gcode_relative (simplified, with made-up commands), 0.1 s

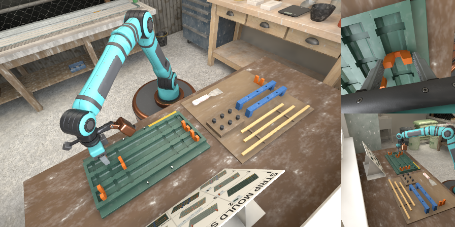R 335 -762 55, 0 0 -100, -93 36 0, 57. Base. Camera 822 -851 695, -45 50 -74, 80 59 -9

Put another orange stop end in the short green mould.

G91 G1 X0.8 Y0.1 Z5.1 A0.0 B0.0 C0.0 S65.8
